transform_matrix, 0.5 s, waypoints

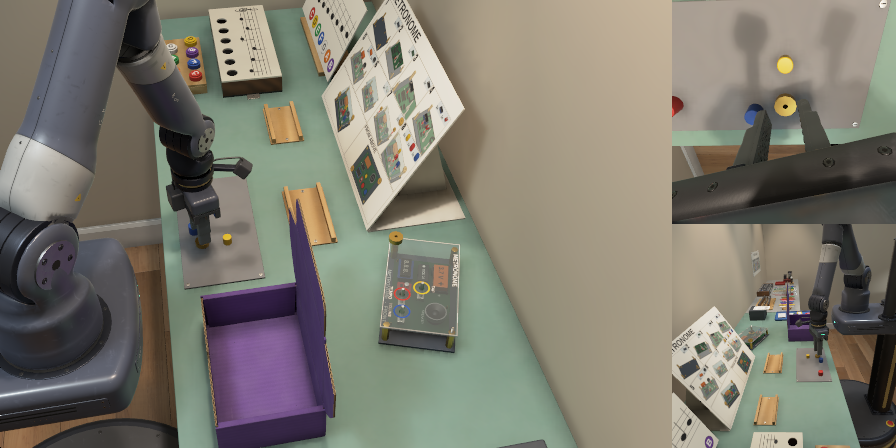R 280 263 43, -1 1 -100, 26 -96 -1, 31. Base. Camera 290 -728 1054, 16 68 -71, 98 -21 3
matrix: 0.965 0.264 -0.006 0.280 0.264 -0.965 0.012 0.263 -0.003 -0.013 -1.000 0.043; gripper: 0.031
base: 0.000 0.000 0.000

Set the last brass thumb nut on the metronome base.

matrix: 0.969 0.246 0.000 0.281 0.246 -0.969 0.004 0.261 0.001 -0.004 -1.000 0.020
